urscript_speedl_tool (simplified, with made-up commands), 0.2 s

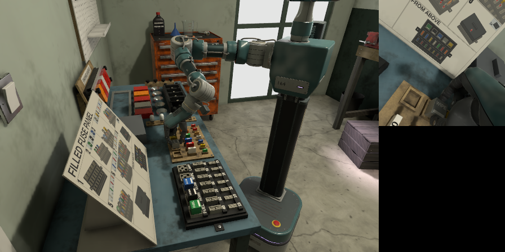R -55 511 751, -1 100 0, -97 -1 -23, 11, tips 15 28 124, 15 64 125, 7 44 70, -9 40 62, -21 40 56. Camera 556, 0 51 86, 100 0 0

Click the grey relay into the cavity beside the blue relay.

speedl(in_tool([0.025, 0.004, -0.103, 0.00, 0.00, 0.00]), a=5)
rq_move(255)
set_thumb([0.000, 0.000, 0.000])
set_index([0.000, 0.000, 0.000])
set_middle([0.000, 0.000, -0.008])
set_ring([-0.002, 0.000, -0.006])
set_little([-0.002, 0.000, -0.006])
